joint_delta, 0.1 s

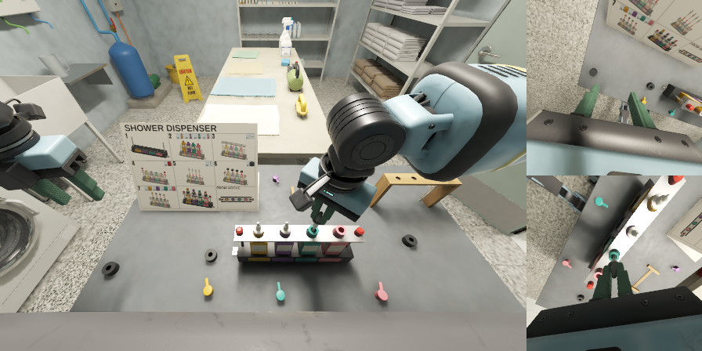R joints 131 36 -98 127 102 -84 -50, 367 -120 1002, 0 0 -100, 65 76 0, 11. L joints 127 76 -84 124 -77 102 -122, 381 357 1054, 1 -1 -100, 15 -99 1, 52. Torso joints 427. Base. Head 0 48. Camera 182 0 1334, 67 0 -74, 0 -100 0

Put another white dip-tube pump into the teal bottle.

R469496480506456518511498 L500500500500500500500500
